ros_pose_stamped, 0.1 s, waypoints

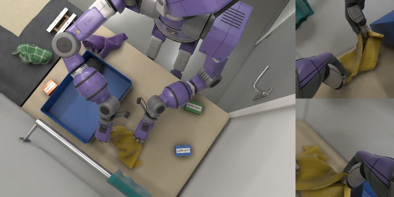R 577 -64 79, 9 1 -100, 99 9 9, 0, tips 13 44 122, 19 59 126, 3 58 126, -12 51 122. L 514 59 14, 31 -6 -95, -95 -4 -31, 0, tips 17 -51 119, 22 -57 125, 4 -56 124, -12 -55 121. Base. Camera 498 108 1302, -13 -7 -99, -44 90 0
right_pose: {position: {x: 0.5773, y: -0.0640, z: 0.0791}, orientation: {x: 0.674, y: 0.737, z: 0.034, w: 0.031}}
right_gripper: {position: 0.0000}
right_thumb: {thumb_x: 0.0135, thumb_y: 0.0445, thumb_z: 0.1218}
right_index: {index_x: 0.0186, index_y: 0.0587, index_z: 0.1259}
right_middle: {middle_x: 0.0034, middle_y: 0.0578, middle_z: 0.1258}
right_ring: {ring_x: -0.0124, ring_y: 0.0511, ring_z: 0.1220}
left_pose: {position: {x: 0.5145, y: 0.0589, z: 0.0139}, orientation: {x: -0.708, y: 0.688, z: -0.132, w: 0.087}}
left_gripper: {position: 0.0000}
left_thumb: {thumb_x: 0.0165, thumb_y: -0.0510, thumb_z: 0.1188}
left_index: {index_x: 0.0216, index_y: -0.0569, index_z: 0.1246}
left_middle: {middle_x: 0.0039, middle_y: -0.0564, middle_z: 0.1245}
left_ring: {ring_x: -0.0122, ring_y: -0.0547, ring_z: 0.1213}
base: {forward: 0.0000, left: 0.0000, turn_left: 0.000}

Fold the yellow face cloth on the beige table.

right_pose: {position: {x: 0.5766, y: -0.0630, z: 0.0799}, orientation: {x: 0.679, y: 0.733, z: 0.035, w: 0.030}}
right_thumb: {thumb_x: 0.0188, thumb_y: 0.0667, thumb_z: 0.1106}
right_index: {index_x: 0.0196, index_y: 0.0393, index_z: 0.1179}
right_middle: {middle_x: 0.0044, middle_y: 0.0476, middle_z: 0.1210}
right_ring: {ring_x: -0.0124, ring_y: 0.0510, ring_z: 0.1220}
left_pose: {position: {x: 0.5144, y: 0.0590, z: 0.0216}, orientation: {x: -0.709, y: 0.688, z: -0.129, w: 0.084}}
left_thumb: {thumb_x: 0.0155, thumb_y: -0.0440, thumb_z: 0.1218}
left_index: {index_x: 0.0206, index_y: -0.0549, index_z: 0.1236}
left_middle: {middle_x: 0.0039, middle_y: -0.0574, middle_z: 0.1245}
left_ring: {ring_x: -0.0122, ring_y: -0.0587, ring_z: 0.1213}
base: {forward: -0.0004, left: -0.0002, turn_left: 0.000}
